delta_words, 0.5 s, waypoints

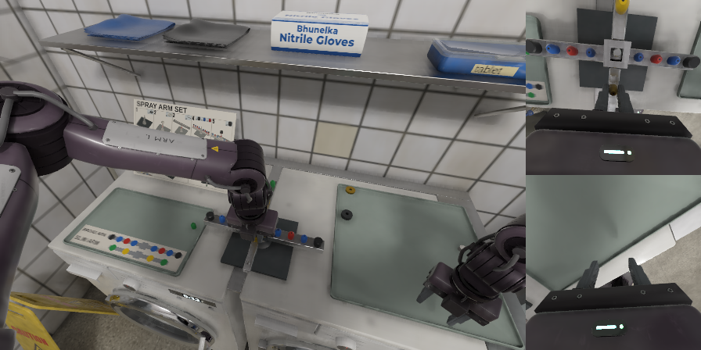R 400 600 190, 0 100 0, 70 0 -71, 55. L -20 547 346, 4 99 15, 96 0 -27, 15. Base. Camera 678, 0 68 73, 100 0 0

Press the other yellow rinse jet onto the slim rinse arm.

R away 1 cw 1 L right 1 up 6 away 3 tipnear 9 tipleft 2 open 15 B500500500
